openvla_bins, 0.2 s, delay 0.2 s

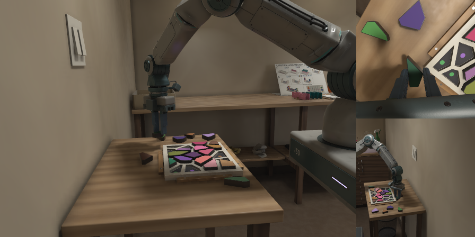R -64 41 938, 3 98 19, 75 10 -65, 26. Base. Camera 288, -3 -98 -20

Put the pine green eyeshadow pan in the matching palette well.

141 132 116 129 181 137 46 128 128 128
